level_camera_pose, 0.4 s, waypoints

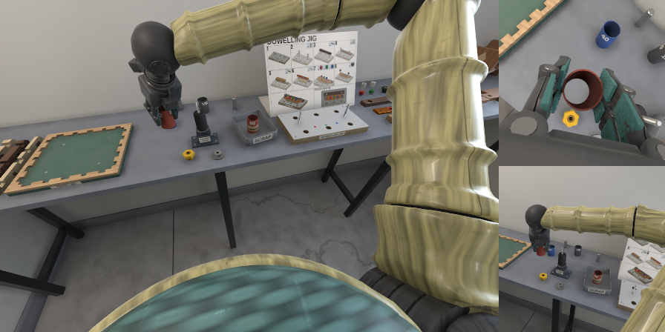R -258 300 493, -37 83 42, 75 0 67, 42. Camera 453, 0 74 68, 100 0 0
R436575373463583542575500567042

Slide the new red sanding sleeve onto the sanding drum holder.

R456559387468583546582500557040
